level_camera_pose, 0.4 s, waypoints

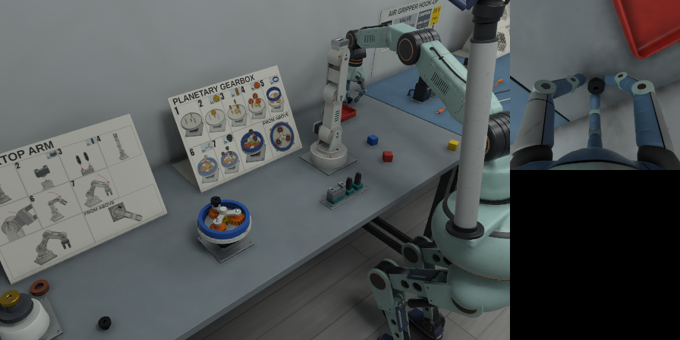R 394 783 1630, 0 100 0, -92 0 40, 34, tips 0 -25 147, 22 13 147, -22 12 147. Base. Camera 1586, -1 58 82, 100 1 0
R598696658500600500408500540034t500500500i500500500m500500500 B500500500

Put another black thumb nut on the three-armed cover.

R598696658500600500408500540008t500509500i492495500m509495500
